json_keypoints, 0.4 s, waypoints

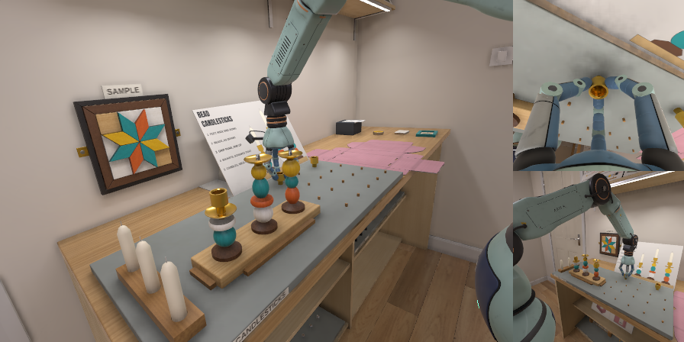R 561 -151 851, -1 1 -100, -11 -99 0, 23, tips 0 -20 146, 17 9 146, -16 10 146. Base. Camera 87 421 1109, 68 -67 -31, -72 -69 -9
{"arm": {"points": [562.1, -151.2, 970.7, 563.4, -129.4, 850.8, 558.9, -171.9, 850.6], "thumb": [0.0, -19.7, 145.5], "index": [17.4, 9.3, 145.6], "middle": [-16.1, 9.5, 145.7]}, "base": [0.0, 0.0, 0.000]}

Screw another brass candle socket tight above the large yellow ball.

{"arm": {"points": [560.7, -149.7, 1006.7, 560.6, -135.0, 886.8, 558.8, -163.2, 886.6], "thumb": [0.0, -8.8, 140.5], "index": [2.3, 1.5, 138.5], "middle": [-1.3, 0.7, 138.6]}, "base": [0.0, -0.1, 0.000]}
